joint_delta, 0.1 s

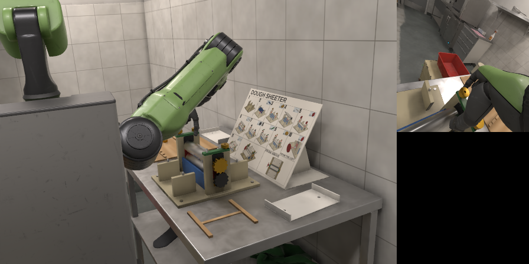R joints -34 129 77 54 98, 528 -405 170, 0 7 -100, 68 73 6, 47, tips 15 4 125, 15 90 125, 6 43 74, -10 40 66. Torso joints 612. Base. Camera -683 -71 533, 91 -29 -28, -32 -95 -6

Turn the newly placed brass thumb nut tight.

R497493482510492499t500500500i500500500m500500500r500500500 B500500500
